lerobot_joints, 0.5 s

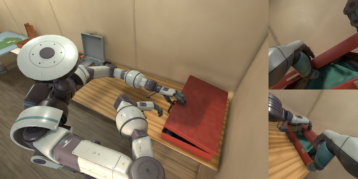R joints 120 31 -103 136 29 -97 106, 602 25 201, 33 0 -94, 94 2 33, 80, tips 21 8 153, 30 109 155, 5 108 155. L joints 69 51 -51 109 23 -17 40, 818 121 178, 59 -42 -69, -57 39 -72, 56, tips 21 -19 154, 30 -96 155, 6 -96 155. Torso joints 437. Base. Camera 473 -585 1006, 3 74 -67, 100 -7 -4
{"right_j1.pos": 119.5, "right_j2.pos": 31.0, "right_j3.pos": -102.6, "right_j4.pos": 136.0, "right_j5.pos": 28.7, "right_j6.pos": -96.8, "right_j7.pos": 105.6, "right_grip.pos": 67, "right_thumb_x.pos": 21.2, "right_thumb_y.pos": 7.7, "right_thumb_z.pos": 153.2, "right_index_x.pos": 29.8, "right_index_y.pos": 108.5, "right_index_z.pos": 154.7, "right_middle_x.pos": 5.5, "right_middle_y.pos": 108.0, "right_middle_z.pos": 154.6, "left_j1.pos": 69.1, "left_j2.pos": 51.5, "left_j3.pos": -51.3, "left_j4.pos": 108.7, "left_j5.pos": 23.0, "left_j6.pos": -17.2, "left_j7.pos": 40.4, "left_grip.pos": 47, "left_thumb_x.pos": 20.9, "left_thumb_y.pos": -19.3, "left_thumb_z.pos": 153.8, "left_index_x.pos": 29.7, "left_index_y.pos": -96.1, "left_index_z.pos": 154.9, "left_middle_x.pos": 5.9, "left_middle_y.pos": -96.1, "left_middle_z.pos": 154.7, "t1.pos": 437.2, "forward.pos": 0.0, "left.pos": 0.0, "turn_left.pos": 0.0}

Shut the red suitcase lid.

{"right_j1.pos": 119.5, "right_j2.pos": 31.0, "right_j3.pos": -102.6, "right_j4.pos": 136.1, "right_j5.pos": 28.7, "right_j6.pos": -96.8, "right_j7.pos": 105.7, "right_grip.pos": 67, "right_thumb_x.pos": 21.2, "right_thumb_y.pos": 8.0, "right_thumb_z.pos": 153.1, "right_index_x.pos": 29.8, "right_index_y.pos": 108.7, "right_index_z.pos": 154.7, "right_middle_x.pos": 5.5, "right_middle_y.pos": 107.5, "right_middle_z.pos": 154.6, "left_j1.pos": 66.6, "left_j2.pos": 51.0, "left_j3.pos": -49.9, "left_j4.pos": 108.3, "left_j5.pos": 21.5, "left_j6.pos": -15.9, "left_j7.pos": 40.4, "left_grip.pos": 44, "left_thumb_x.pos": 21.8, "left_thumb_y.pos": -23.2, "left_thumb_z.pos": 152.8, "left_index_x.pos": 29.6, "left_index_y.pos": -95.6, "left_index_z.pos": 154.9, "left_middle_x.pos": 6.0, "left_middle_y.pos": -95.5, "left_middle_z.pos": 154.6, "t1.pos": 437.3, "forward.pos": -0.1, "left.pos": -0.1, "turn_left.pos": 0.0}
